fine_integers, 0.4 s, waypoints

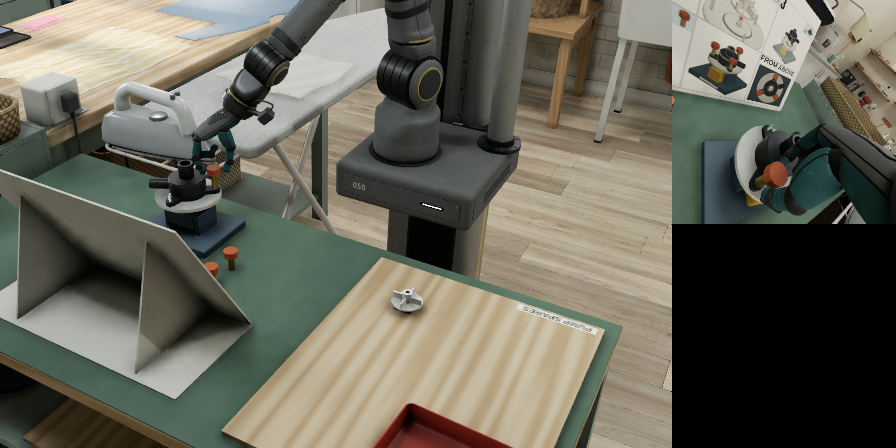R 384 -237 135, 0 1 -100, 62 -78 -1, 17, tips 12 18 104, 12 60 106, 5 36 62. Base. Camera 1377 569 811, -74 -41 -53, -49 87 1
38366,-23669,13452,-29609,-10278,-60,1714,1214,1844,10433,1243,5999,10550,540,3637,6214,0,0,0

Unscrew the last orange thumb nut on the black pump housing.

38351,-23779,13502,-31433,604,-59,1768,1136,1838,10438,1230,5970,10549,536,3701,6181,6,6,0
